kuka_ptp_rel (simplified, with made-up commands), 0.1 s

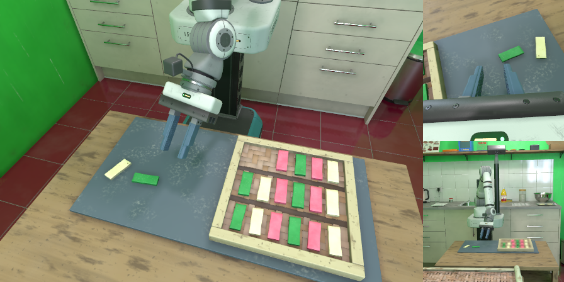R joints -19 40 116 55 -27 -28, 656 122 852, 69 -15 -71, -21 -98 0, 33. Torso joints 485. Camera 955 308 1242, -64 -23 -73, -31 95 -2

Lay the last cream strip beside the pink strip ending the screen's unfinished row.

PTP_REL {A1 2.36, A2 0.67, A3 -0.73, A4 -1.24, A5 0.18, A6 0.56}
